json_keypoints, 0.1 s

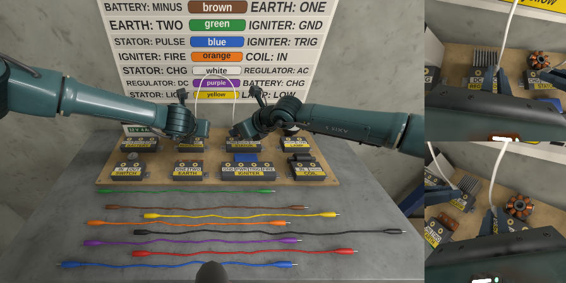R 630 -73 76, 55 48 -68, 65 -76 0, 10. L 629 51 75, 71 -13 -69, -17 -98 1, 10. Base. Head 0 40. Camera 114 0 468, 76 0 -64, 0 -100 0
{"right": {"points": [563.3, -130.1, 157.6, 620.1, -61.6, 75.7, 639.6, -84.2, 75.7]}, "left": {"points": [542.8, 67.0, 157.9, 625.9, 36.6, 75.5, 631.1, 66.0, 75.2]}, "base": [0.0, 0.0, 0.000], "head": [-0.001, 0.701]}

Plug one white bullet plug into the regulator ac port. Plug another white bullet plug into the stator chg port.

{"right": {"points": [563.4, -130.2, 148.2, 623.3, -65.1, 66.4, 636.6, -80.6, 66.4]}, "left": {"points": [543.8, 67.5, 149.4, 627.7, 41.8, 66.9, 631.2, 61.5, 66.7]}, "base": [0.1, -0.1, 0.000]}
